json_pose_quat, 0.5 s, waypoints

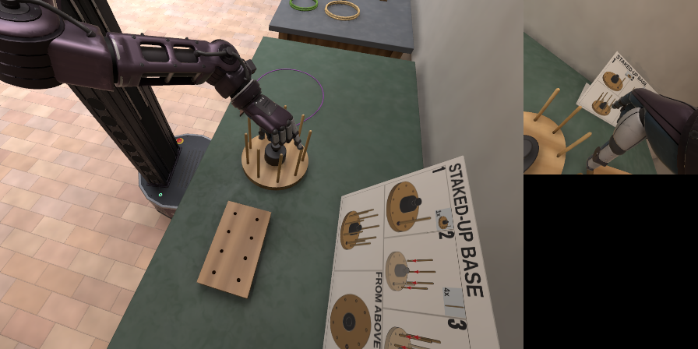R 529 -361 205, 20 -12 -97, 90 -38 23, 59, tips 12 -10 103, 13 86 105, 5 37 63, -8 34 55, -18 32 50. Base. Camera 518 -707 628, -5 51 -86, 99 11 1
{"arm": {"position": [0.529, -0.361, 0.205], "rotation": [0.105, 0.828, 0.548, 0.052], "gripper": 0.059, "thumb": [0.012, -0.010, 0.103], "index": [0.013, 0.086, 0.105], "middle": [0.005, 0.037, 0.063], "ring": [-0.008, 0.034, 0.055], "little": [-0.018, 0.032, 0.050]}, "base": [0.000, 0.000, 0.000]}

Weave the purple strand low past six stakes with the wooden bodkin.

{"arm": {"position": [0.524, -0.349, 0.204], "rotation": [0.100, 0.826, 0.551, 0.057], "gripper": 0.044, "thumb": [0.012, 0.007, 0.104], "index": [0.013, 0.076, 0.105], "little": [-0.018, 0.032, 0.049]}}
